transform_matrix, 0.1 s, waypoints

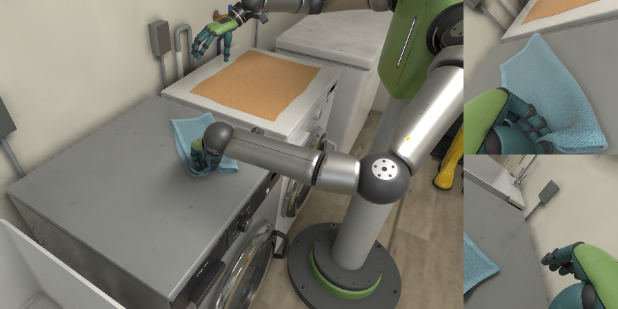R 643 -124 187, 28 18 -94, 73 60 33, 96, tips 15 -12 123, 21 106 124, 4 106 125, -13 107 122, -28 102 103. L 595 234 19, 3 -7 -100, -42 91 -7, 0, tips 16 -43 124, 22 -59 126, 5 -58 125, -13 -51 122, -28 -53 109. Camera 485 904 634, 6 -76 -65, -100 -9 1
right matrix: -0.625 0.731 0.276 0.643 0.780 0.599 0.179 -0.124 -0.034 0.327 -0.944 0.187; gripper: 0.096; thumb: 0.015 -0.012 0.123; index: 0.021 0.106 0.124; middle: 0.004 0.106 0.125; ring: -0.013 0.107 0.122; little: -0.028 0.102 0.103
left matrix: -0.908 -0.418 0.028 0.595 -0.419 0.906 -0.065 0.234 0.002 -0.071 -0.997 0.019; gripper: 0.000; thumb: 0.016 -0.043 0.124; index: 0.022 -0.059 0.126; middle: 0.005 -0.058 0.125; ring: -0.013 -0.051 0.122; little: -0.028 -0.053 0.109

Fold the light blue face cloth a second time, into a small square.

right matrix: -0.625 0.731 0.276 0.643 0.780 0.600 0.179 -0.124 -0.034 0.327 -0.944 0.187; ring: -0.012 0.107 0.121
left matrix: -0.908 -0.419 0.023 0.589 -0.419 0.906 -0.062 0.246 0.005 -0.066 -0.998 0.050; thumb: 0.020 -0.079 0.101; index: 0.020 -0.035 0.115; middle: 0.005 -0.045 0.120
